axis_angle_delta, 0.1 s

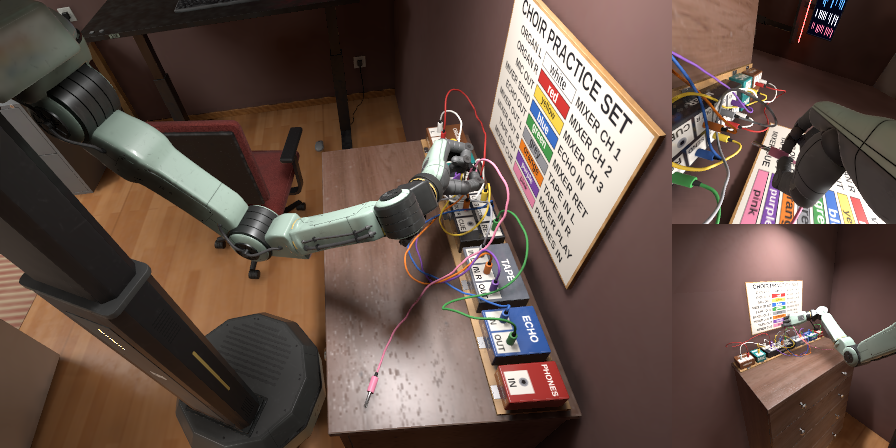R 341 -692 202, 55 -77 -34, 83 54 12, 0, tips 23 44 128, 25 69 130, 8 54 75, -13 51 68. Base. Camera -319 -712 797, 57 32 -76, 36 -92 -12

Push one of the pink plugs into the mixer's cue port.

position: -0.8 -0.8 -2.3; rotation: -0.85 0.13 0.51 5.4; gripper: 0.0; thumb: 0.3 1.8 -1.0; index: 0.3 -1.7 -1.1; middle: 0.0 0.0 0.1; ring: 0.0 -0.1 0.0
base: 0.0 0.0 0.0
